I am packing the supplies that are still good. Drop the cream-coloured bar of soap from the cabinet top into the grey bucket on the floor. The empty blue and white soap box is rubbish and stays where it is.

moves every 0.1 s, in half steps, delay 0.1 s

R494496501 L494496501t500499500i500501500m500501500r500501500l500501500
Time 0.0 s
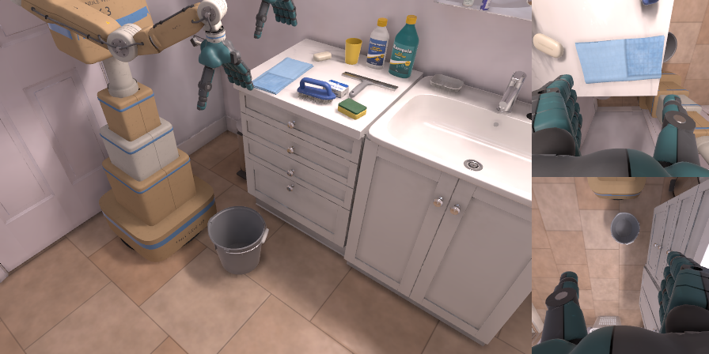C542 R460662538500600500565500576156t500404681i543593684m514593684r486593684l457593684e383624556 L504653653499600500435499424157t500597680i543407683m514407683r486407683l457407683e455617712

R495498492500500498500 L504500504500502498500t500494500i500506500m500506500r500506500l500506500
R498500478499500494500 L517504510498504498500t500488500i500512500m500512500r500512500l500512500
R499504452501500490500 L538514520496510498500t500488500i500512500m500512500r500512500l500512500
R499506426503498486500 L561524532496516496500t500489500i500511500m500511500r500511500l500511500
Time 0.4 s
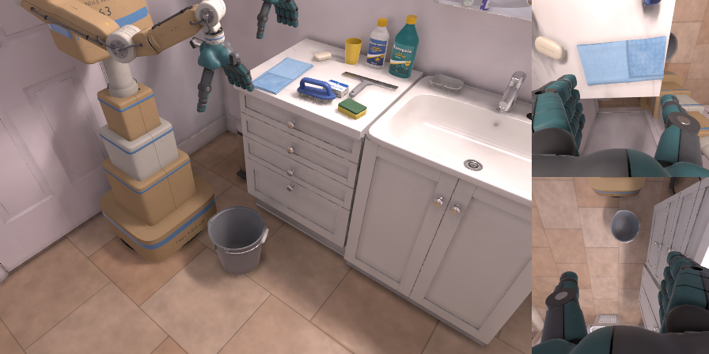C542 R460662535503600499565498576156t500404681i543593684m514593684r486593684l457593684e382625555 L507654655499600499433499426149t500589681i543415684m514415684r486415684l457415684e455617713

R495506404502498482500 L576534539495518494500t500490499i500511500m500511500r500511500l500511500
R488504395502500480500 L585538544495520492500t500490500i500511500m500511500r500511500l500511500
R482500393502500478500 L587538548495522490500t500490500i500511500m500511500r500511500l500511500
R478498394500500478500 L587540552495522488500t500490500i500509500m500509500r500509500l500509500
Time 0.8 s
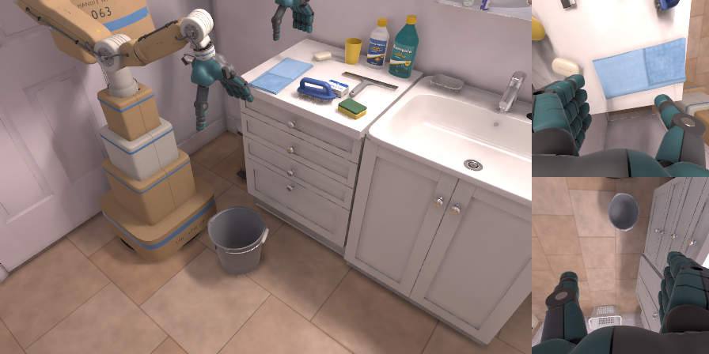C542 R460664513516599501564488576156t500404681i543593684m514593684r486593684l457593684e376627543 L525663663501600494422497437124t500578681i543428684m514428684r486428684l457428684e456617711

R474496394498500478500 L587540552495522486500t500491500i500504500m500504500r500504500l500504500
R472496394498500478500 L585542552494522484500t500497500i500503500m500503500r500503500l500503500
R470496398498500478500 L579540551496520482500t500497500
R471496404498500478500 L573540549498520482500t500501500i500500499m500500499r500500499l500500499
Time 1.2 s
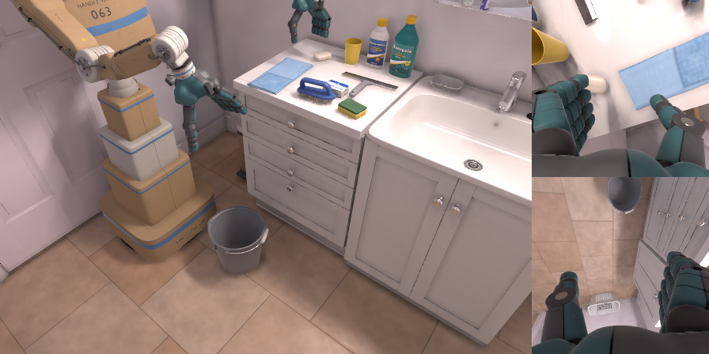C542 R455663490532595501560479577156t500404681i543593684m514593684r486593684l457593684e366629529 L546673674507599488413500451110t500570681i543434684m514434684r486434684l457434684e459617704

R475496426498500482500 L556530539498516484500t500494500i500502500m500502500r500502500l500502500
R481496450499500488500 L535520527501510486500t500499500i500501500m500501500r500501500l500501500
R488496475 L515508515t500497500i500502500m500502500r500502500l500502500
R493496493498502498500 L503500508501502494500t500489500i500506500m500506500r500506500l500506500
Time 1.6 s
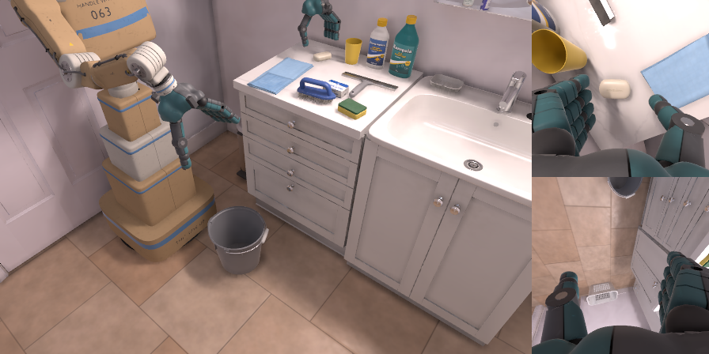C542 R451663475542591501557473577156t500404681i543593684m514593684r486593684l457593684e357628519 L557680682514598485408507461107t500568681i543436684m514436684r486436684l457436684e464613696

R496496500498502498500 Lt500498500i500501500m500501500r500501500l500501500
Lt500501499i500499500m500499500r500499500l500499500
hold
hold
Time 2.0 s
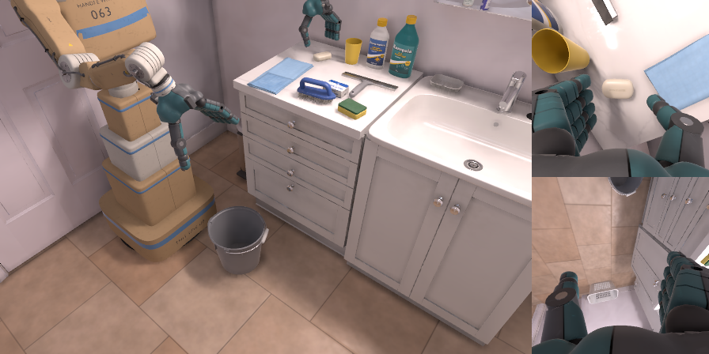C542 R451663475543590500558473577156t500404681i543593684m514593684r486593684l457593684e356629519 L558680682515598485408508462102t500565681i543437684m514437684r486437684l457437684e464613695

R496500500 L492494499
R496504500e512494501 Le508500481
R496510502e512500501 Le509504485
R496512502e512504501 L490494501e509506485
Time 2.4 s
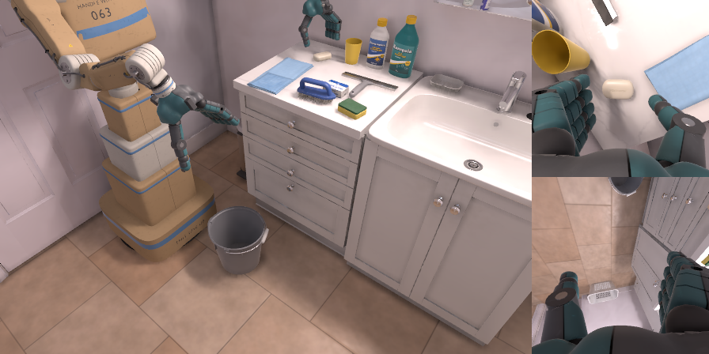C542 R451665474543590500558473577156t500404681i543593684m514593684r486593684l457593684e356630519 L558680682515598485408509462105t500567680i543436683m514436683r486436683l457436683e464613696

R496514500e512508501 Le509508485
R496520500e512512499 Le510510483
R496524500e512516499 Le510512483
R496524500e512518499 Le511512485
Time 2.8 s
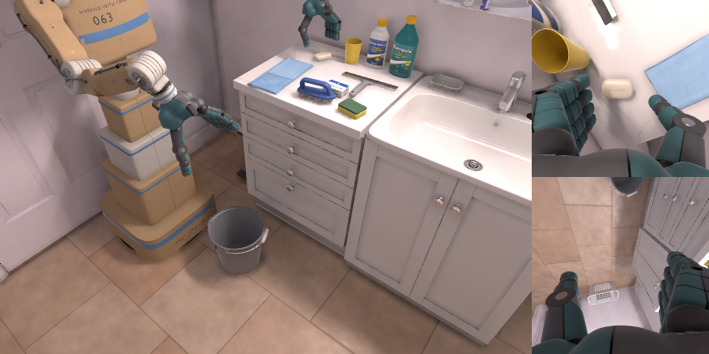C542 R451669474543590500558473577156t500404681i543593684m514593684r486593684l457593684e356634519 L558680682515598485408509462106t500568680i543436683m514436683r486436683l457436683e464617697

R496528500e510522499 L492492501e511514485
R496532500e510524499 Le510516483
R496534502e512526499 Le512518483
R496536502e510530499 L494494501e512518483
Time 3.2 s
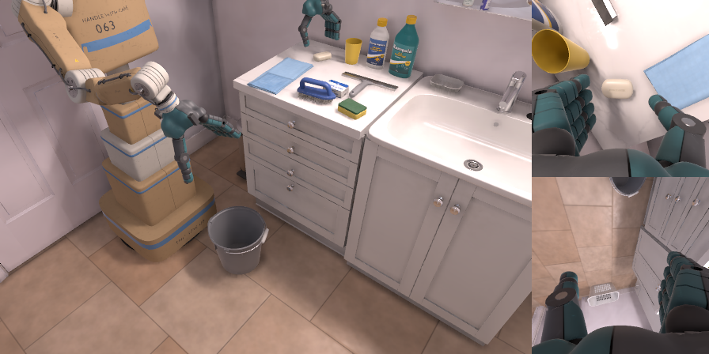C542 R451677474543590500558473577156t500404681i543593684m514593684r486593684l457593684e356641519 L558680682515598485408509462106t500568680i543436683m514436683r486436683l457436683e464621699

R496538500e510530499 Le512518481
R496538500e510530499 Le512518481
R496540500e510532499 Le512520483
R494540501e510534499 Le512520481
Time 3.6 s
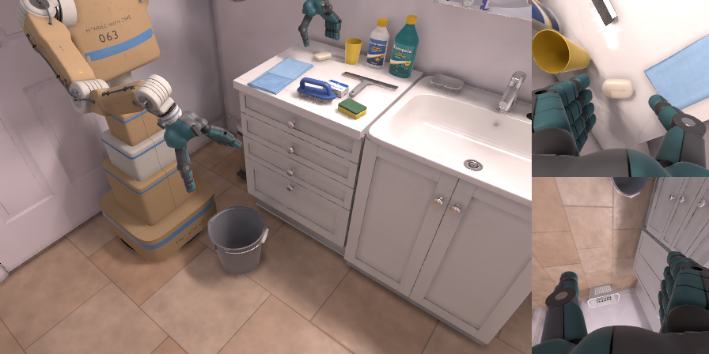C542 R451686475543590500558473577156t500404681i543593684m514593684r486593684l457593684e356651519 L558680682515598485408509462106t500568680i543436683m514436683r486436683l457436683e465626700

R494542501e510534499 Le512520481
R496542500e510532499 Le512518481
R498536500e512530499 Le512518479
R498534502e512532499 Le512518479
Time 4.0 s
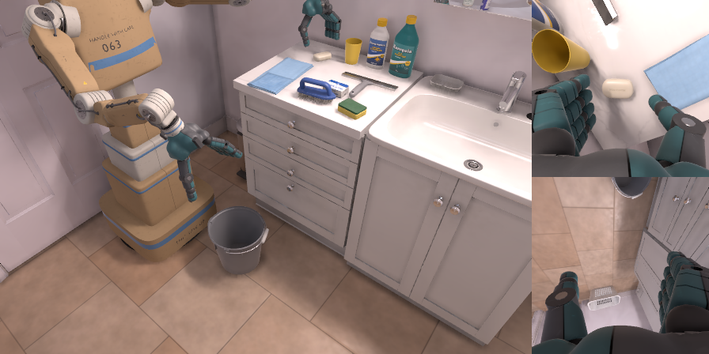C542 R451696474543590500558473577156t500404681i543593684m514593684r486593684l457593684e356661519 L558679682515598485408509462106t500568680i543436683m514436683r486436683l457436683e466631700

R496536500e510532499 Le512520479
R496536500e510532497 Le512518479
R496534500e510532497 Le512518477
R496534500e510532497 Le514520477
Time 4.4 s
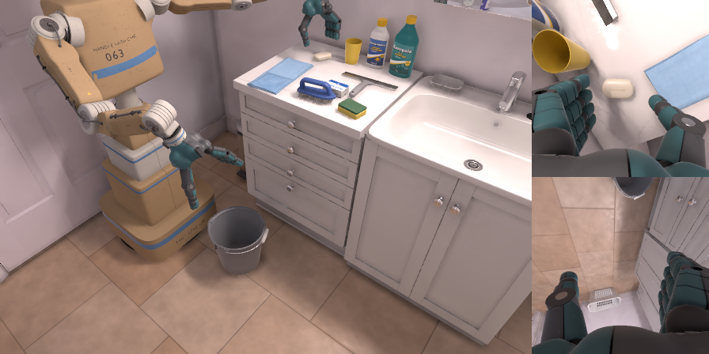C542 R451705474543590500558473577156t500404681i543593684m514593684r486593684l457593684e356670518 L558679682515598485408509462106t500568680i543436683m514436683r486436683l457436683e467636700

R496532500e512532497 Le514520477
R496530502e512532497 L492498501e514520477
R496526502e512530497 Le512518475
R496524500e512524497 Le512516475
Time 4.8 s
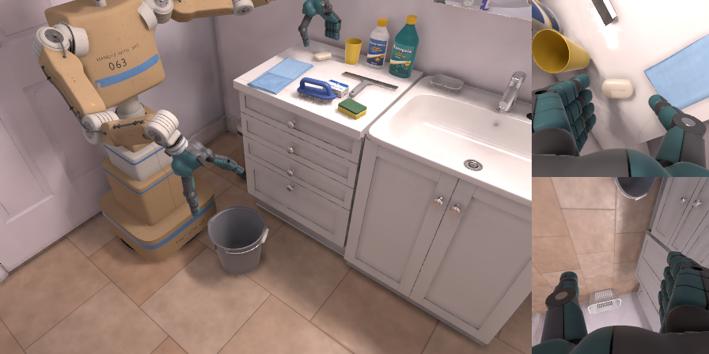C542 R451713475543590500558473577156t500404681i543593684m514593684r486593684l457593684e356680518 L558680682515598485408509462106t500568680i543436683m514436683r486436683l457436683e469640699

R498520500e512518497 Le512512477
R498516500e512514499 Le510508477
R496514500e510510499 Le510508479
R496510500e510506499
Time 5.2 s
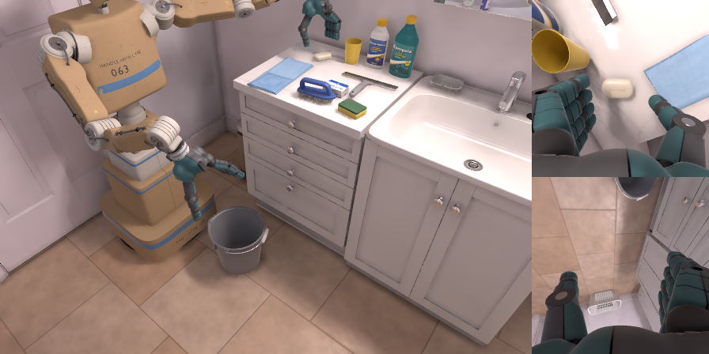C542 R451717474543590500558473577156t500404681i543593684m514593684r486593684l457593684e356686517 L558679682515598485408509462106t500568680i543436683m514436683r486436683l457436683e470643697

R496506500e510502501 L494500501
R496502500
hold
hold
L498512500500498502500
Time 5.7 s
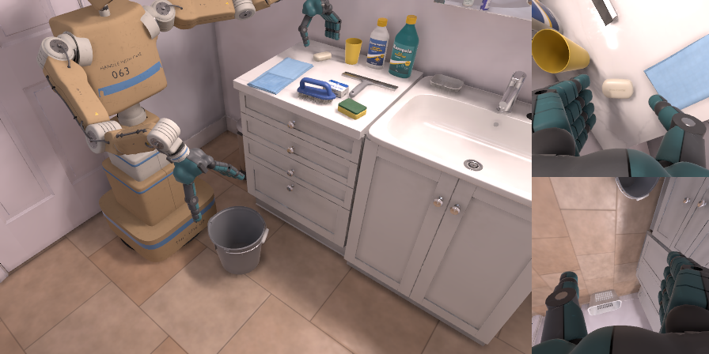C542 R451719474543590500558473577156t500404681i543593684m514593684r486593684l457593684e356689517 L558680682515598485408509462106t500568680i543436683m514436683r486436683l457436683e470644697

L504530502500498504500
L510550501502498504500
L512562503502496504500
L506562501
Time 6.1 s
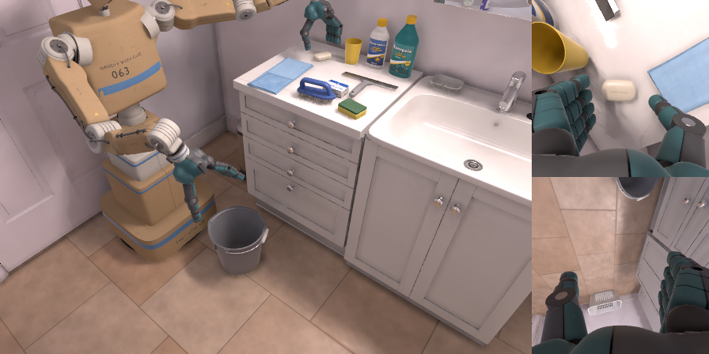C542 R451719474543590500558473577156t500404681i543593684m514593684r486593684l457593684e356689517 L560686683513598486408506461106t500568680i543436683m514436683r486436683l457436683e472644692

L498552500502500500500
L492536503
L490520499
hold
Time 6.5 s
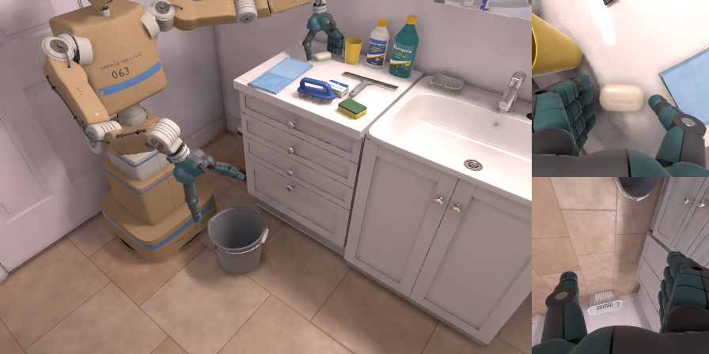C542 R451719474543590500558473577156t500404681i543593684m514593684r486593684l457593684e356689517 L563698683511598486408505460106t500568680i543436683m514436683r486436683l457436683e473646688

R498498500 L492502499
L492502499
Lt500500501
hold
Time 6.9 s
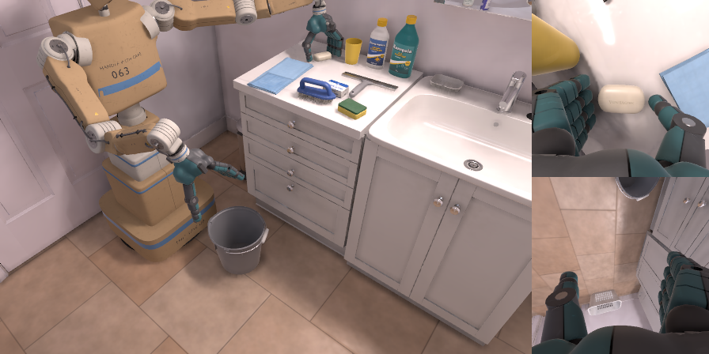C542 R451719474543590500558473577156t500404681i543593684m514593684r486593684l457593684e356688517 L562699683511598487408505460105t500567680i543436683m514436683r486436683l457436683e473647688

Lt500496501i500503500m500503500r500503500l500503500
Lt500491500i500508500m500508500r500508500l500508500
Lt500488500i500512500m500512500r500512500l500512500
Lt500488500i500512500m500512500r500512500l500512500
Lt500488500i500512500m500512500r500512500l500512500
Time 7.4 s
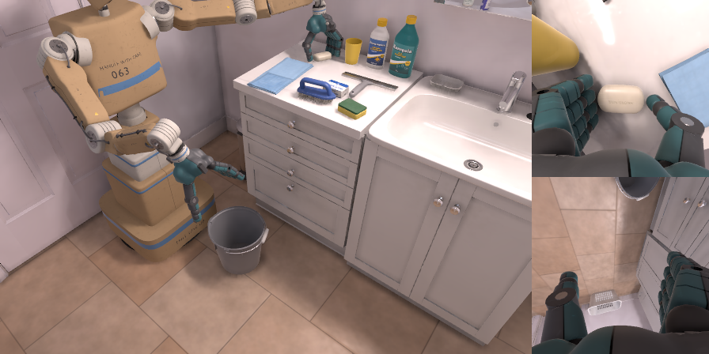C542 R451719474543590500558473577156t500404681i543593684m514593684r486593684l457593684e356688517 L562699683511599487408505460092t500562680i543444683m514444683r486444683l457444683e473647688

Lt500488500i500505500m500505500r500505500l500505500
Lt500499500i500505500m500501500r500505500l500505500
Lt500501500i500505500m500499500r500505500l500505500
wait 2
Lt500494500i500501500m500501500r500501500l500501500
Lt500489500i500503500m500503500r500503500l500503500
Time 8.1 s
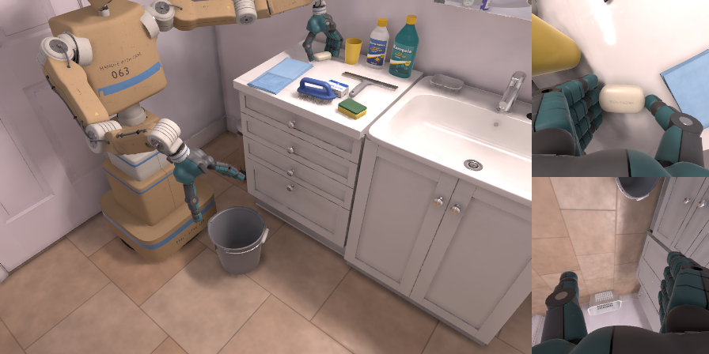C542 R451719474543590500558473577156t500404681i543593684m514593684r486593684l457593684e357688517 L563699683511599487408506460082t500558680i543451684m514451684r486451684l457451684e473647688

Lt500485499i500505499m500504499r500505499l500504499
hold
Li500506499m500506499r500506499l500506499
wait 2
L490492499
L488478497
L483454494
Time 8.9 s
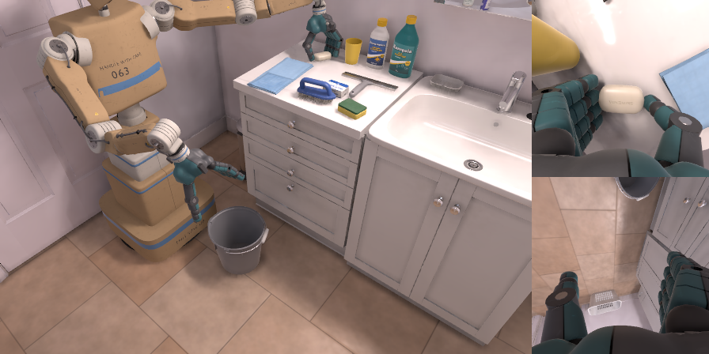C542 R451719474543590500558473577156t500404681i543593684m514593684r486593684l457593684e357688517 L562699683511599487408505460079t500555680i543451683m514451683r486451683l457451683e472647688

L476438484498502498500
L466438463494506499500
L456446440492510501500
L444458421492514499500
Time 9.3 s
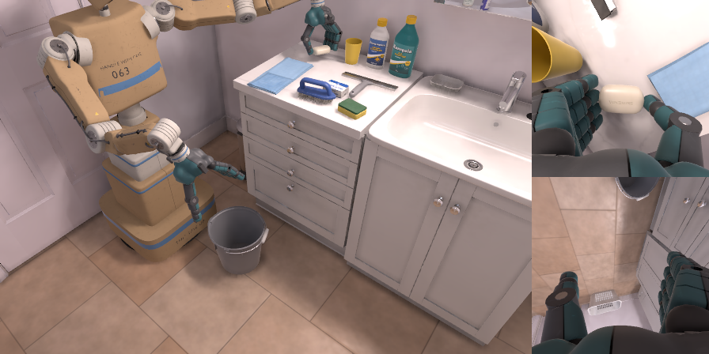C542 R451719474543590500558473577156t500404681i543593684m514593684r486593684l457593684e356689517 L559688678512598485408505462078t500555680i543451683m514451683r486451683l457451683e471647693

L435466410489514495500
L425472411487514493500
L421476413487514491500
L419478413489512491500
